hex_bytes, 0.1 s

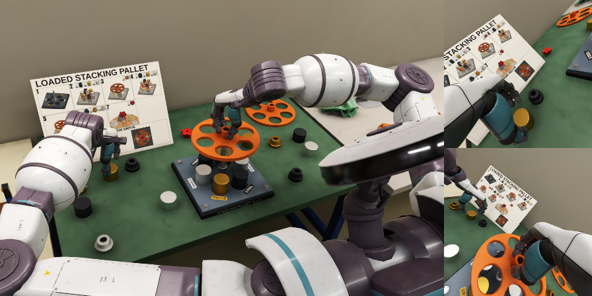R 66 704 956, -1 100 1, -60 -1 80, 21, tips 22 38 153, 34 79 154, 8 82 154. L -295 857 952, 0 100 0, 2 0 -100, 61, tips 21 -17 153, 34 -99 154, 9 -99 154. Base. Camera 921, 5 63 78, 100 -8 0

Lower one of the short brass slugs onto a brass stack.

7F980381E800800800F148008008008008008008008008007FB8018158008008007AE800800800800800800800800800800800800
